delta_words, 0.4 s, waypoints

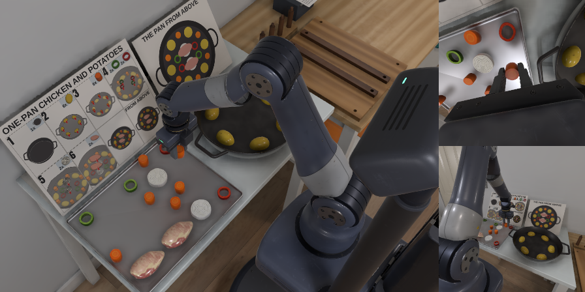R -101 1135 749, -1 100 0, 66 1 75, 28. Base. Camera 2072, 1 83 56, 100 -1 0

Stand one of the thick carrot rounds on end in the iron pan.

R right 6 up 14 away 9 ccw 1 tipright 1 close 3 B500500500
